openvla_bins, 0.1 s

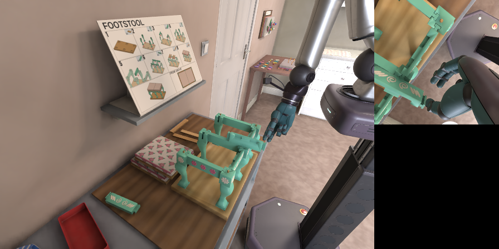R 302 43 692, -53 81 -25, 25 43 87, 28, tips 15 26 124, 24 69 125, 6 70 125, -10 40 65, -21 39 59. Base. Camera 659, 1 -84 -55

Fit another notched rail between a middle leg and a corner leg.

127 126 126 137 131 126 85 128 128 128 128 128 128 128 128 128 128 128 128 127 128 128 128 128 128
